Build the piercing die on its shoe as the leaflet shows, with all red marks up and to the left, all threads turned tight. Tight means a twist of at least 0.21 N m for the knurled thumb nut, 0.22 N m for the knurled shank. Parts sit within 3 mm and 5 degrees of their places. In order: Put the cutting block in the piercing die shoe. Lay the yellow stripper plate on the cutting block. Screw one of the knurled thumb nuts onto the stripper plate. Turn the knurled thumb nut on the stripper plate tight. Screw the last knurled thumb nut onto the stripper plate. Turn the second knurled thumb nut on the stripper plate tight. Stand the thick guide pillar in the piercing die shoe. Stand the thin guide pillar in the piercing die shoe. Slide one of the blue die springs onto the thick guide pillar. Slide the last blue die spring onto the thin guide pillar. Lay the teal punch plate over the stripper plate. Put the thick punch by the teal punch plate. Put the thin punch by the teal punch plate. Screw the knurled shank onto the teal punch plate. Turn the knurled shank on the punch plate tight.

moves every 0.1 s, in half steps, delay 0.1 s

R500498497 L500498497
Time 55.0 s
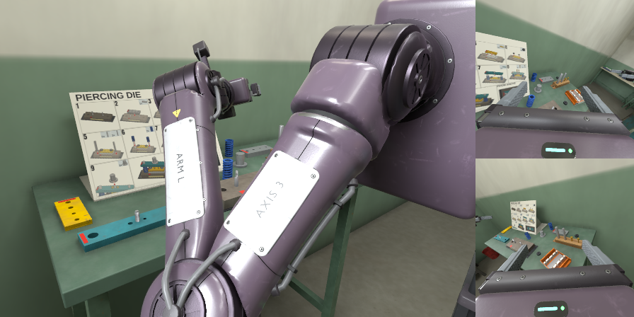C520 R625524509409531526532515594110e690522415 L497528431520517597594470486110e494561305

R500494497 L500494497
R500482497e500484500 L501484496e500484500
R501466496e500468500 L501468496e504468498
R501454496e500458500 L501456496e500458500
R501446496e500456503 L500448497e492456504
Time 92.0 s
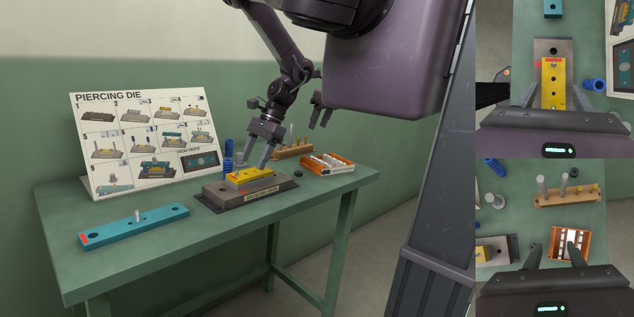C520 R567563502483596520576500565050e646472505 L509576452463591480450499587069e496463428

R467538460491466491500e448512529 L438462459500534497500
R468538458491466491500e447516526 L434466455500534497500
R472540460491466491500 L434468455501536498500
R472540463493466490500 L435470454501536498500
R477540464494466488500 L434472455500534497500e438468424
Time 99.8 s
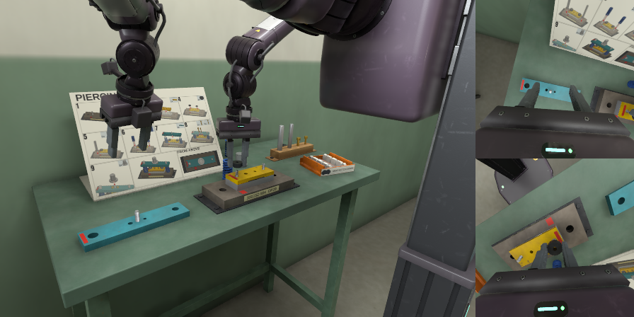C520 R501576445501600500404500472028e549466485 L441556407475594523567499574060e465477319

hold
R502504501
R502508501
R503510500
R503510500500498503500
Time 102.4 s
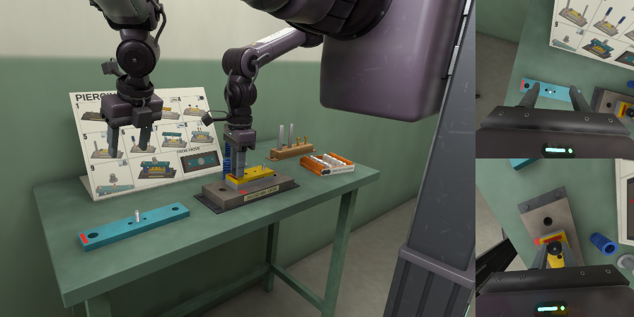C520 R501582445500600500480500598028e553486490 L441556407475594523567499574060e465476319

R501500498502608501500e498504496
R503500500500606500500e496504495
R503500500500606500500e498496499
R503500500500606500500e495496497
R503500500500606500500e496506495
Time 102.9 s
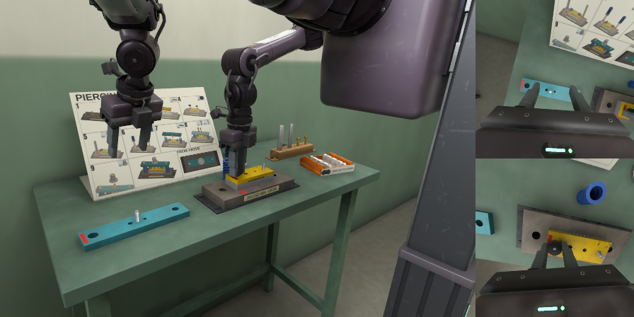C520 R501582445500600500566500575028e552486490 L441556407475594523567500574060e465477319

R503500500500606500500e496504495
R503500500500606500500e495498494
R503500500500606500500e495500497 Le495502504
R503500500500606500500e498498499
R503500500500606500500e498506499
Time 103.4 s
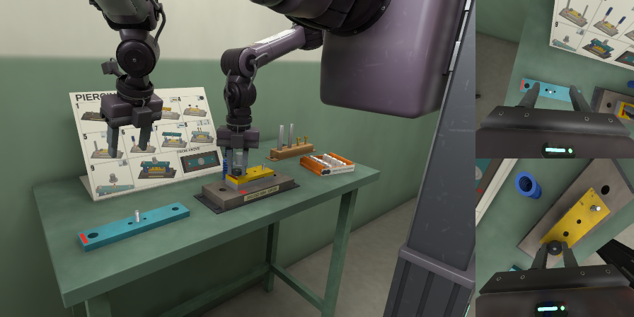C520 R501582445500600500599500483028e552486490 L441556407475594523567500574060e465476319

R503500500500606500500e495502494
R503500500500606500500e496506495
R503500500500606500500e497500498
R503500500500606500500e500502500
R503500500500604500500e496502495
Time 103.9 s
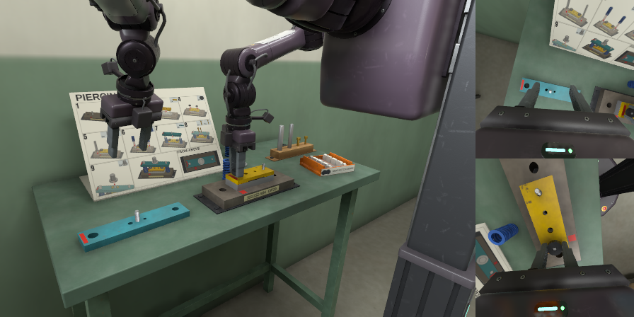C520 R501582445500600500537500407028e552486490 L441556407475594523567500574060e465477319

R503500500500598500510e500504497 Le497494508
R503500500500562500500
hold
hold
R503500500502500501500
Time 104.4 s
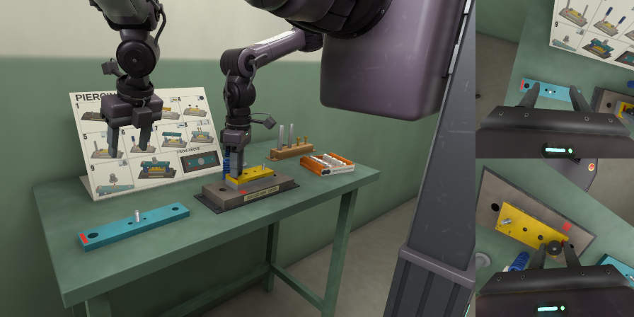C520 R501583445501600500471500404038e552487490 L441556407475594523567499574060e465477319

hold
R504498501
hold
hold
hold
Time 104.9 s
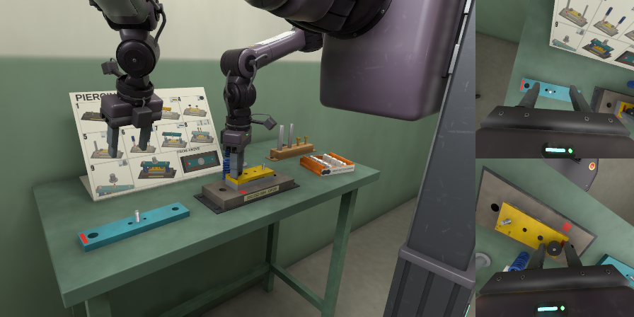C520 R501583445500600500471500404038e552487490 L441556407475594523567500574060e465477319

hold
R503498500500456500500
R503498500500410500500
R503498500500394500500e488464489
R504498501500394500500
R503498500500396500500
